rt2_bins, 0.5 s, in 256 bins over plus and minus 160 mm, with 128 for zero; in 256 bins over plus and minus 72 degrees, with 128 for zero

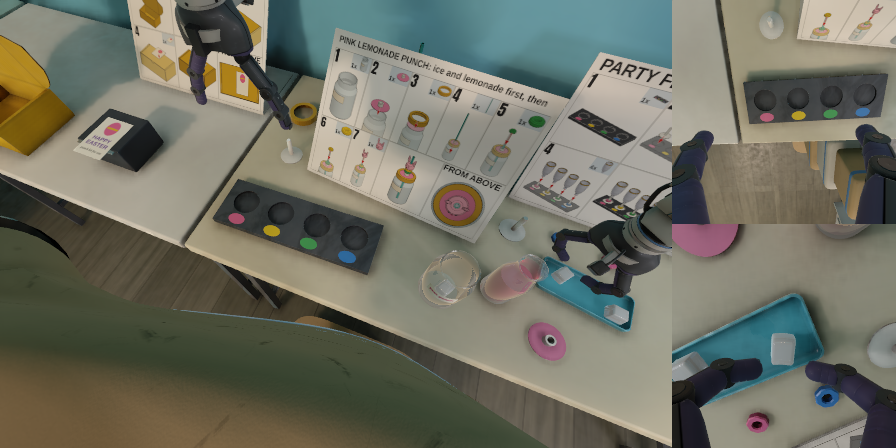R 423 -331 40, 0 0 -100, 63 78 0, 34, tips 0 -26 130, 0 25 130. L 370 293 269, 0 0 -100, 0 -100 0, 126, tips 0 75 146, 0 -74 147. Base. Camera 82 24 582, 44 17 -88, 37 -93 0

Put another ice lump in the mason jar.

0 127 128 109 128 128 127 185 128 128 128 128 128 128 128 128 128 128 128 128 0 128 128 128 128 128 128 128 128 128
